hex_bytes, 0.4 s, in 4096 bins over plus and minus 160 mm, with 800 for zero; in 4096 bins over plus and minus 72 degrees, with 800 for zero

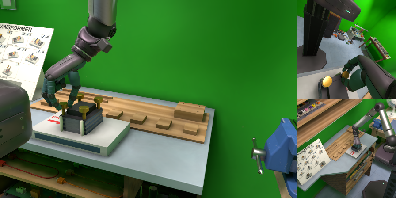R -215 254 613, 0 100 0, -87 0 -49, 16, tips 14 31 123, 24 60 125, 6 62 125, -11 43 56, -22 42 51. Base. Camera 361, 2 34 94, 100 -6 0

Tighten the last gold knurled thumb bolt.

7FF7F87F6800800800CA276F6438B88238DF8468098F385F800800800800800800800800800
